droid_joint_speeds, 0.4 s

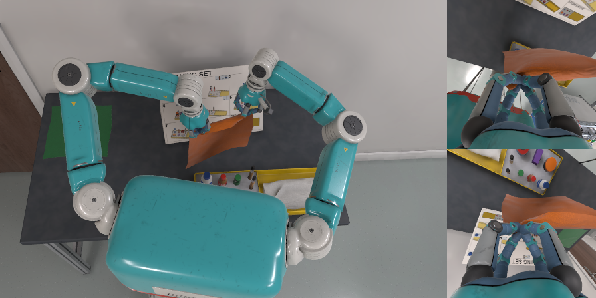R joints 92 36 -59 86 103 -101 -9, 447 -71 1174, -8 11 -99, 15 98 9, 3, tips 0 -10 120, 5 0 118, 0 6 119, -6 0 118. L joints 106 48 -73 117 -71 82 83, 348 68 1175, 8 -11 -99, 98 -15 10, 0, tips 0 5 119, 6 0 119, 0 -7 121, -5 0 119. Torso joints 521. Base. Camera -258 -23 2167, 49 0 -87, 14 -99 8

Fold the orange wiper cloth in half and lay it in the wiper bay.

[0.01, -0.01, -0.01, 0.00, 0.00, 0.00, 0.03, 1.00, 0.000, 0.000, 0.000, 0.000, 0.000, 0.000, 0.000, 0.000, 0.000, 0.000, 0.000, 0.000, -0.01, 0.02, 0.00, 0.02, 0.00, 0.00, 0.00, 1.00, 0.000, 0.000, 0.000, 0.000, 0.000, 0.000, 0.000, 0.000, 0.000, 0.000, 0.000, 0.000, 0.000, 0.027, 0.022, -0.646]
